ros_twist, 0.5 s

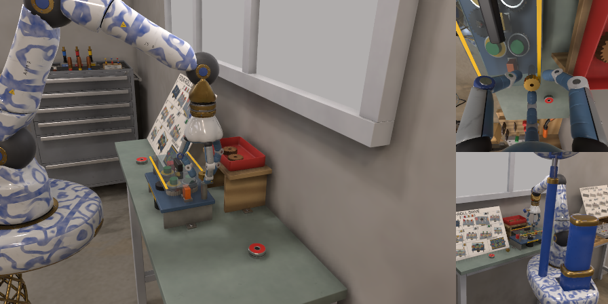R 501 46 130, 1 0 -100, 99 -16 1, 40, tips 0 -27 146, 24 14 146, -24 14 146. Base. Camera 567 -746 502, -1 93 -37, 100 2 2

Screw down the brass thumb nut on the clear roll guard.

twist: {linear: {x: 0.000, y: 0.000, z: 0.001}, angular: {x: -0.01, y: 0.01, z: 2.24}}
gripper: {position: 0.040}
thumb: {thumb_x: 0.000, thumb_y: 0.000, thumb_z: 0.000}
index: {index_x: 0.000, index_y: 0.000, index_z: 0.000}
middle: {middle_x: 0.000, middle_y: 0.000, middle_z: 0.000}
cmd_vel: {linear: {x: 0.000, y: 0.000}, angular: {z: 0.000}}
